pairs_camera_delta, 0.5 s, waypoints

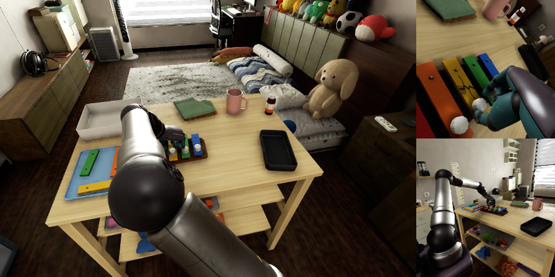R -133 40 776, -2 75 66, 78 -41 48, 18, tips 15 23 124, 15 69 125, 7 44 74, -10 40 66, -22 39 59. Camera 612, 0 -75 -67

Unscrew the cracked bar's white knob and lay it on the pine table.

position x=-2 y=+3 z=+0 rotation rx=-0.2 ry=+31.9 rz=+26.9 grip=-6 thumb thumb_x=+0 thumb_y=+5 thumb_z=+0 index index_x=+1 index_y=-7 index_z=-1 middle middle_x=+0 middle_y=+0 middle_z=+0 ring ring_x=+0 ring_y=+0 ring_z=+0 little little_x=+0 little_y=+0 little_z=+0
